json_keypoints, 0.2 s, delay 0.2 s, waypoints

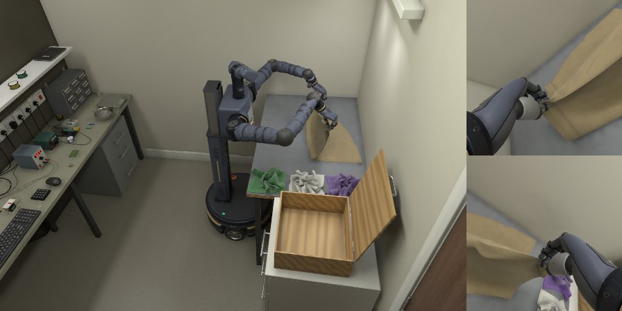R 597 -75 254, 1 0 -100, 100 0 1, 0, tips 15 47 123, 22 59 125, 5 56 125, -12 53 122, -28 55 109. L 545 333 153, -6 0 -100, -100 0 6, 0, tips 16 -49 122, 21 -63 126, 5 -62 123, -13 -59 122, -28 -61 109. Base. Camera 433 -1768 1517, -18 72 -67, 98 19 -7
{"right": {"points": [595.4, -75.0, 373.5, 587.0, -75.1, 253.4, 607.0, -75.1, 253.7], "thumb": [14.6, 47.0, 122.9], "index": [21.7, 59.1, 124.8], "middle": [4.5, 56.3, 125.3], "ring": [-12.1, 52.9, 121.6], "little": [-27.5, 54.8, 109.1]}, "left": {"points": [552.2, 333.6, 272.6, 534.6, 333.2, 153.5, 554.6, 333.2, 152.2], "thumb": [15.8, -49.4, 122.4], "index": [21.3, -62.9, 125.7], "middle": [4.7, -61.9, 123.2], "ring": [-12.8, -59.1, 121.6], "little": [-27.6, -60.9, 109.0]}, "base": [0.0, 0.0, 0.000]}

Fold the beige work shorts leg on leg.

{"right": {"points": [649.4, -73.5, 350.0, 639.7, -73.1, 229.9, 659.7, -73.2, 230.0], "thumb": [20.7, 80.1, 102.1], "index": [20.1, 40.6, 116.7], "middle": [4.9, 44.6, 119.5], "ring": [-12.1, 53.0, 121.6], "little": [-27.6, 54.9, 109.0]}, "left": {"points": [585.4, 335.0, 258.8, 565.0, 334.9, 140.1, 584.9, 334.9, 138.4], "thumb": [19.9, -79.8, 102.6], "index": [19.9, -40.1, 116.7], "middle": [4.8, -57.4, 121.6], "ring": [-12.7, -59.4, 121.7], "little": [-27.7, -61.0, 108.9]}, "base": [-0.5, 0.0, 0.000]}
